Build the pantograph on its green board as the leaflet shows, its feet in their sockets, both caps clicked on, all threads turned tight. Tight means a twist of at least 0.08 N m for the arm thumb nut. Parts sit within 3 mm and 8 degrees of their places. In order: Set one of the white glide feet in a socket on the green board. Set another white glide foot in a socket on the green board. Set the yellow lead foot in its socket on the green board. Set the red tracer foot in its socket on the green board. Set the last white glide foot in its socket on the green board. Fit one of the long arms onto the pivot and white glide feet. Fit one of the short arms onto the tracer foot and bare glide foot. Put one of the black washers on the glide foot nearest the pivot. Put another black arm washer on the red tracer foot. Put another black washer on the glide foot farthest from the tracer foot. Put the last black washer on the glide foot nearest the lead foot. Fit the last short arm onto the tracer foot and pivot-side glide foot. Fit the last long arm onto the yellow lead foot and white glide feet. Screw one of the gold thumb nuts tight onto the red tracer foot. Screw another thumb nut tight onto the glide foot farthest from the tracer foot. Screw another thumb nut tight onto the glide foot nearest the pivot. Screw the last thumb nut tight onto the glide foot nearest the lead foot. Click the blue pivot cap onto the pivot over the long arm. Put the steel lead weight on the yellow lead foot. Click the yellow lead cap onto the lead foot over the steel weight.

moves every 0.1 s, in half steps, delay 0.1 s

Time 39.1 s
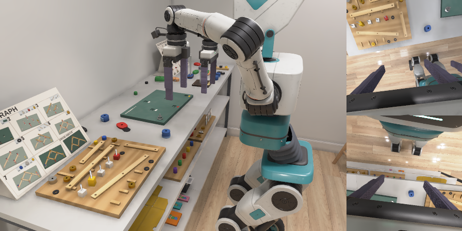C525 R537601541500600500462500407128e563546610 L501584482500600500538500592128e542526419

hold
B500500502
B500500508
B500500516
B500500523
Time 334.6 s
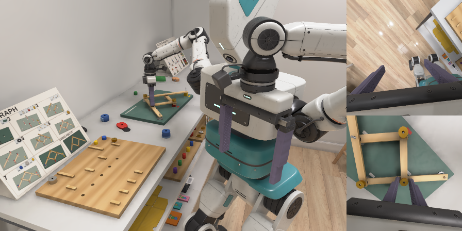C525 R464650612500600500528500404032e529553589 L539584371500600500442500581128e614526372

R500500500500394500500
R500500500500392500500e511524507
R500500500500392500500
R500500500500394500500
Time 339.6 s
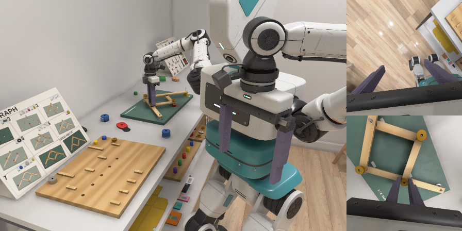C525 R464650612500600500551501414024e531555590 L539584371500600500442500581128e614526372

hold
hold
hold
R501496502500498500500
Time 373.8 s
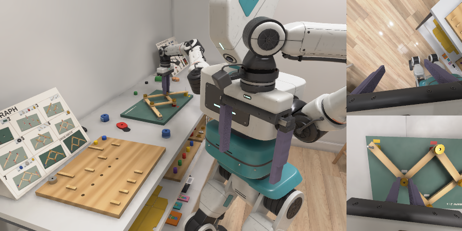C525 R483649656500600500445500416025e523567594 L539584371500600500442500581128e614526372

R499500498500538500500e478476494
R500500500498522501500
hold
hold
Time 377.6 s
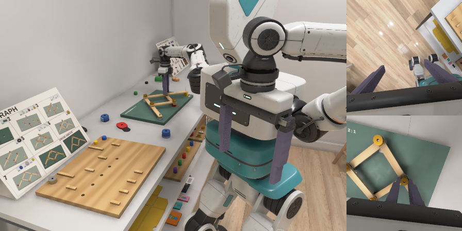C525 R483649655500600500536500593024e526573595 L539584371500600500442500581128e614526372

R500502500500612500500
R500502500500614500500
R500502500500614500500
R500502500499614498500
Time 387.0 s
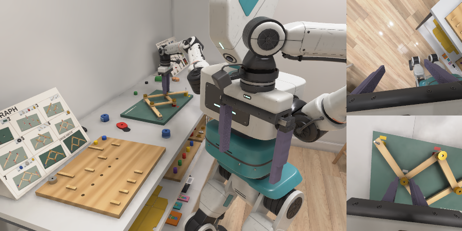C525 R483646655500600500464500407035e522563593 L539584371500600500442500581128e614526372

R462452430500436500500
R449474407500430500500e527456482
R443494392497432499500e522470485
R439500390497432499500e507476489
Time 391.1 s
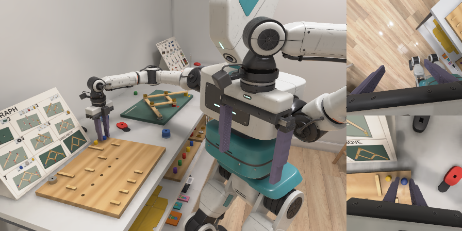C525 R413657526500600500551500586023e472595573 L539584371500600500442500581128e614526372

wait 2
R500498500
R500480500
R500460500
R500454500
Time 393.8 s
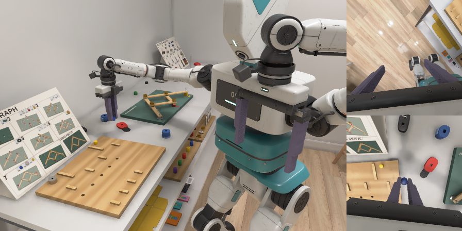C525 R424636535500600499551501586020e480594578 L549584379499600500442500582128e623526379

hold
hold
hold
hold
R522500518
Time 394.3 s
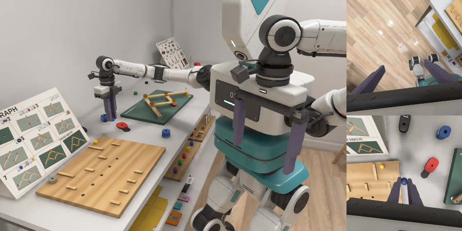C525 R423636534500600500551500586020e479594578 L548584378500600500442500582128e623526379

R543500535
R559496542e573382564
R569498548e585374553
R576500556e597386541
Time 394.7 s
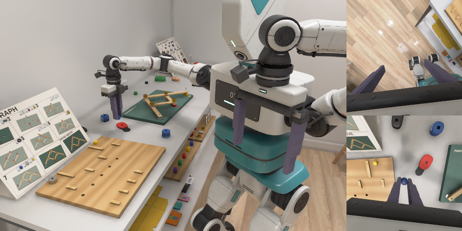C525 R431636540500600501551500586020e489580587 L548584378500600500442500582128e623526379

R586500566499500498500e607402531
R594498571e615422524
R596498572e618442518
R597502573e619470515
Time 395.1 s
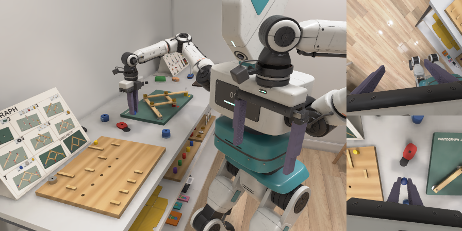C525 R450636554499600500551500586020e513558594 L548584378500600500442500582128e623526379

R596510572e618484509
R592520567e610488499
R582532563e593494493
R567538552
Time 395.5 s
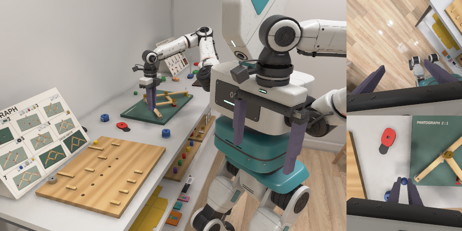C525 R471639570499600500551501586020e539552596 L548584378500600500442500582128e623526379

R542536533
R522526518
R508514507
hold
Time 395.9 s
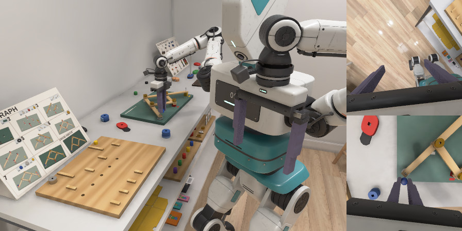C525 R481646578500600500551500586020e549553595 L548584378500600500442500582128e623526379

hold
hold
R497500502
R494502506
R492504507
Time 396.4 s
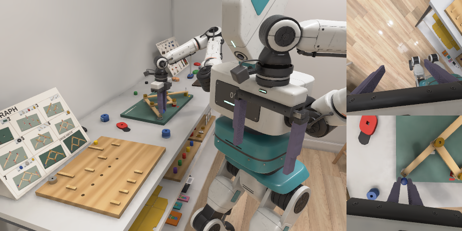C525 R481647578500600500551500586020e549553595 L548584378500600500442500582128e623526379

R490504506
R490502506
R491502505
R491504505
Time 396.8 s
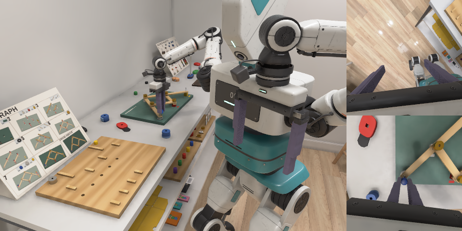C525 R479647579500600500551500586020e547553595 L548584378500600500442500582128e623526379

R491506505
R493506504
R497508502
R500510500
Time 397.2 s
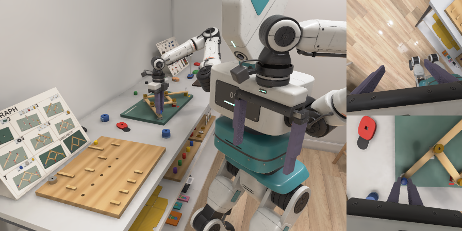C525 R477649580500600500551500586020e545554596 L548584378500600500442500582128e623526379

R500510500
R500510500
R500512500
R500512500
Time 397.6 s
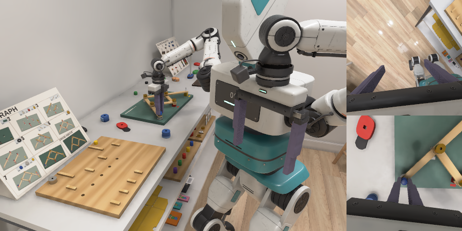C525 R477651580500600500551500586020e544554596 L548584378500600500442500582128e623526379

R500512500
R500518500
R503518501
R500502500
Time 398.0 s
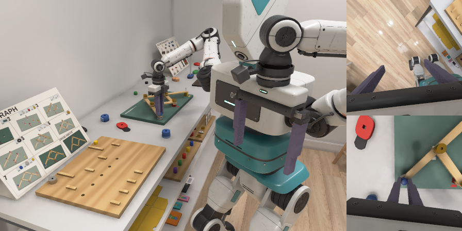C525 R477652580500600500551500586020e544554596 L549584378500600500442500582128e623526379

hold
R500500500
hold
hold
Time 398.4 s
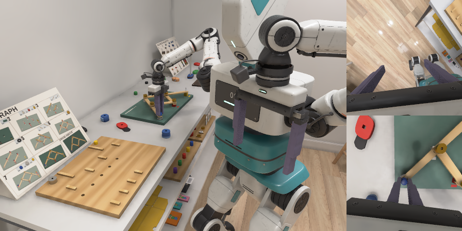C525 R477652580500600500551500586020e544554596 L548584378500600500442500582128e623526379

hold
R500500500500500500512
hold
hold
hold
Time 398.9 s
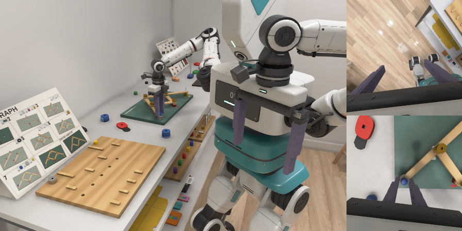C525 R477652580500600500551500586032e544554596 L548584378500600500442500582128e623526379

R500496500
R500478500
R500460500
R502444499
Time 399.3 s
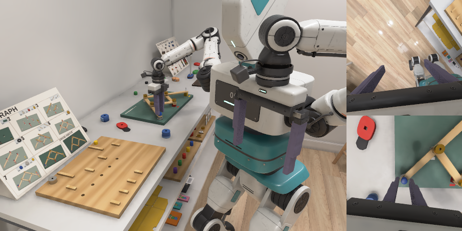C525 R477648580500600500551500586032e545553596 L548584378500600500442500582128e623526379

R500440500
R500454500
R500472500
R500486500
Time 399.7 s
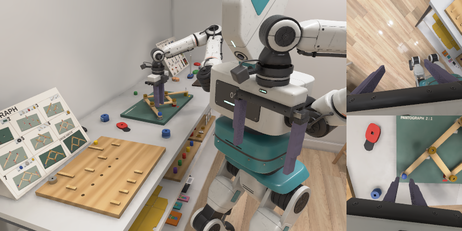C525 R477637580500600500551500586032e548550594 L548584378500600500442500582128e623526379

hold
hold
hold
B506500500
B520500501
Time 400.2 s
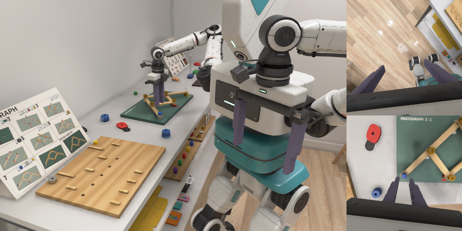C525 R477636580500600500551500586032e549550594 L548584378500600500442500582128e623526379

B536500501
B546500501
B547500501
B539500501
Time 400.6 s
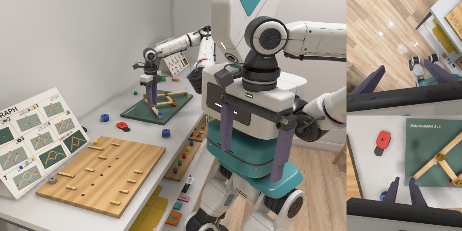C525 R466636572500600500551500586032e538550586 L538584370500600500442500582128e612526371

B525500501
hold
R504500502
hold
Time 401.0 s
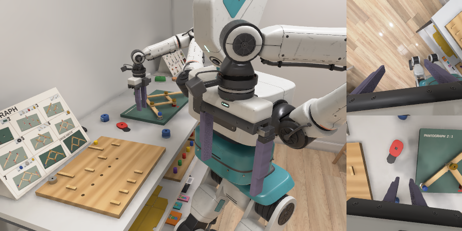C525 R455636565501600500551499586032e527550579 L528584363500600500442500581128e603526364

hold
hold
hold
hold
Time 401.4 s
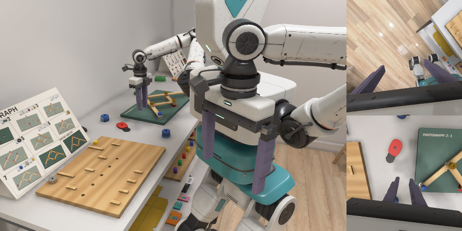C525 R457636565500600500551500586032e528550579 L529584364500600500442500581128e603526365

R482500473500500500508
R465500444500498500500
R448500417
R437500398500498500500
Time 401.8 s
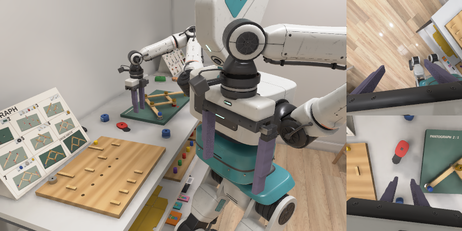C525 R451636557500600500550500587040e522549580 L529584364500600500442500581128e603526365

R432502389500496500500e384522502
R432502389498496501500e378538496
R430500390498496501500e376552488
R434500393e376572481
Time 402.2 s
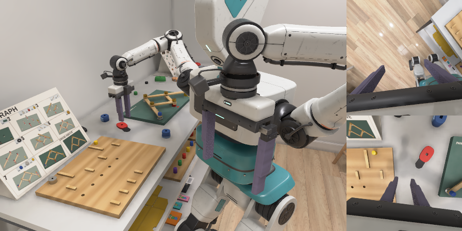C525 R437636533501600501548499588040e497554580 L529584364500600500442500581128e603526365

R446502409498498501500
R456500426498498501500
R459500436499496503500
R458502434e417646444
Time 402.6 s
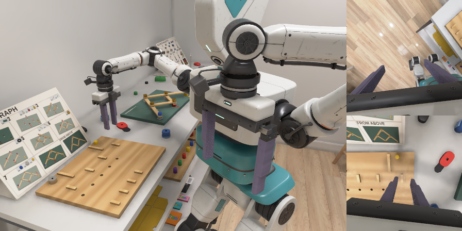C525 R425636515501600500546499589040e473572574 L529584364500600500442500581128e603526365

R454502427e419630419
R451500418500498500500e427580408
R445498407500496500500e430532402
R438500395501496502500e434502397
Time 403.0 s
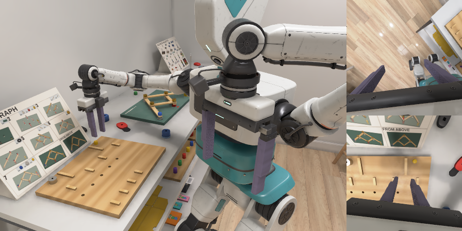C525 R415637498501600499545500589040e455597558 L528584364500600500442500581128e603526365

R432500389501496502500e442482395
R431500387499496503500e451460399
R430504390499496503500e462454397
R428508391498496504500e469462386
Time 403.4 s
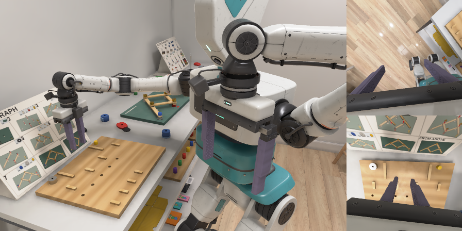C525 R400637474502600501542499591040e442594534 L529584364500600500442500581128e603526365

R431522396498496504500
R436538405
R452544428499496505500
R469540458
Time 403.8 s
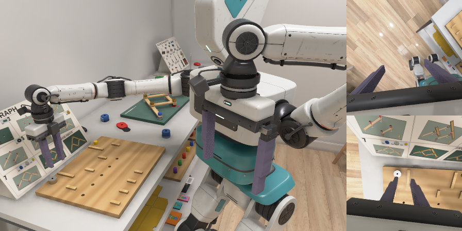C525 R387642452502600500540499591040e438589507 L529584363500600500442500581128e603526365

R483528482
hold
hold
R498500501500500500500
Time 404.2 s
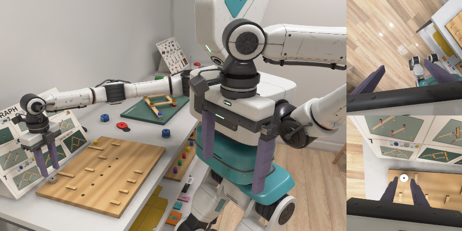C525 R384647448500600500539500592040e439590499 L529584364500600500442500581128e603526365

hold
hold
R499514498
R499530498
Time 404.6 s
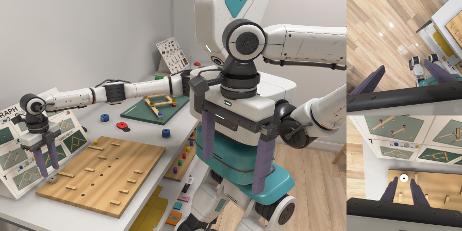C525 R384647448500600500539500592040e439590499 L529584364500600500442500581128e603526365

R500540500
R500538500
R500530500
R499520498
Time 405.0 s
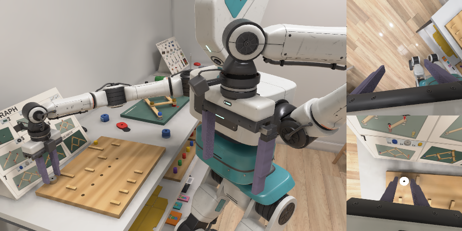C525 R384655448500600500539500592040e439593499 L529584364500600500442500581128e603526365

R500510500
hold
hold
R500500500500500500460
hold
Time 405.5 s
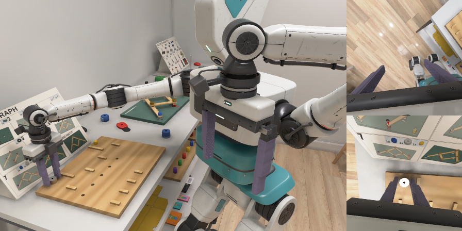C525 R384657448500600500539500592040e439594499 L529584364500600500442500581128e603526365

hold
hold
hold
hold
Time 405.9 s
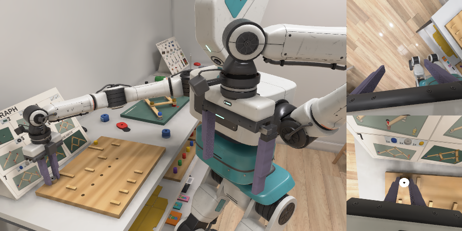C525 R384657448500600500539500592029e439594499 L529584364500600500442500581128e603526365

R500496500
R500478500
R500460500
R500452500
R500456500
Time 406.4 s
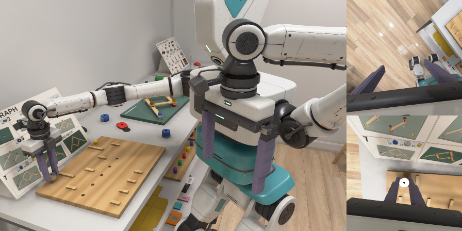C525 R384652448500600500539500592029e439592499 L529584364500600500442500581128e603526365

R502474499
hold
R500498500
hold
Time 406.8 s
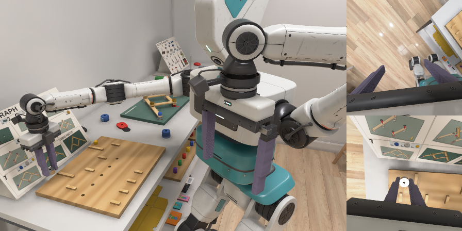C525 R384647448500600500539500592029e439589499 L529584364500600500442500581128e603526365

R500496500
R500476500
R500454500
R500450500
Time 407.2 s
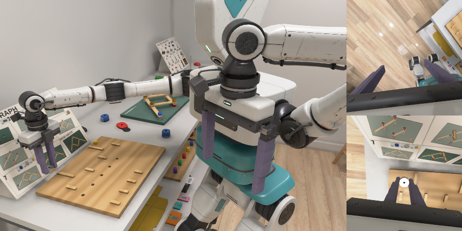C525 R384643448500600500539500592029e439588499 L528584364500600500442500581128e603526365

R500458500
R500476500
hold
hold
